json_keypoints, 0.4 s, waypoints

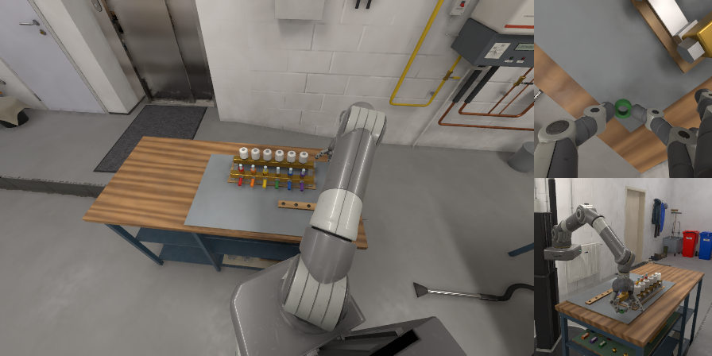R 560 -491 62, -2 -1 -100, 96 29 -2, 20, tips 0 -23 176, 30 104 172, 0 21 178, -30 108 170. Base. Head -22 51. Camera 10 128 862, 59 -24 -77, -38 -92 0
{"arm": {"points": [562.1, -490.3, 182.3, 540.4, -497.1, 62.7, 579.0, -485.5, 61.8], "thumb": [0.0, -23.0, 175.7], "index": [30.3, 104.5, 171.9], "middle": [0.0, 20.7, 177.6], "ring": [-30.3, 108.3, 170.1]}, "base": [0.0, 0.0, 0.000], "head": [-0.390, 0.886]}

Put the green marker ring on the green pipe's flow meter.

{"arm": {"points": [562.5, -490.8, 194.7, 547.6, -495.5, 75.0, 572.4, -488.0, 74.4], "thumb": [0.0, -18.7, 174.0], "index": [30.3, 96.9, 175.1], "middle": [0.0, 13.0, 175.4], "ring": [-30.3, 108.4, 170.4]}, "base": [0.2, -0.1, 0.000]}
